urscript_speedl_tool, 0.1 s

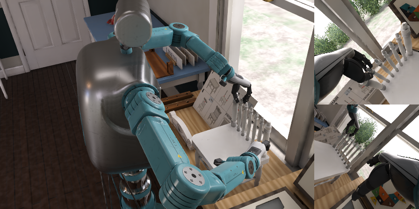R 296 854 795, 27 91 33, 57 -42 70, 96, tips 15 -12 123, 21 106 124, 4 106 125. L 314 841 1148, 4 100 -4, -99 4 -14, 12, tips 13 -32 124, 27 -59 126, 6 -59 125. Base. Camera 1216, -4 59 81, 100 7 0

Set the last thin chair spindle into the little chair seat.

speedl(in_tool([0.000, 0.000, 0.000, 0.00, 0.00, 0.00]), a=5) # right
rq_move(0) # right
set_thumb([0.000, 0.000, 0.000]) # right
set_index([0.000, 0.000, 0.000]) # right
set_middle([0.000, 0.000, 0.000]) # right
speedl(in_tool([-0.005, 0.007, -0.128, 0.00, 0.00, 0.00]), a=5) # left
rq_move(151) # left
set_thumb([0.006, 0.052, 0.000]) # left
set_index([-0.001, -0.049, -0.002]) # left
set_middle([0.000, -0.050, 0.000]) # left
set_base([0.000, 0.000, 0.00])
